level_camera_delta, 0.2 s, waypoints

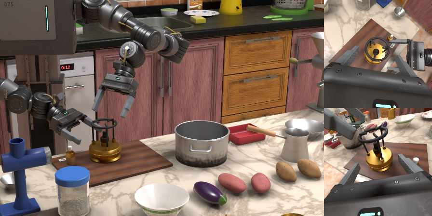R -241 680 1671, 83 33 -46, -49 0 -87, 110. L -168 593 1664, -34 77 -54, -85 0 53, 106. Camera 759, 0 33 94, 100 -1 0

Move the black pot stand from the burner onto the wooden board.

R523519486500500500500 L489524483
